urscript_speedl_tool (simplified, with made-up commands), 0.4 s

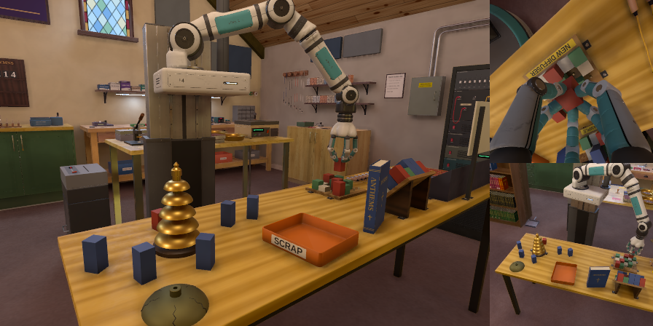R 396 205 1185, -1 100 0, 60 1 -80, 25, tips 0 -25 146, 20 -6 145, 8 16 145, -8 16 145, -21 -7 145. Camera 1055, 0 19 98, 100 -2 0

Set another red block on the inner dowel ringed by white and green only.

speedl(in_tool([0.016, 0.001, 0.019, -0.01, -0.01, 0.02]), a=5)
rq_move(240)
set_thumb([0.000, 0.000, 0.000])
set_index([0.000, 0.000, 0.000])
set_middle([0.000, 0.000, 0.000])
set_ring([0.000, 0.000, 0.000])
set_little([0.000, 0.000, 0.000])
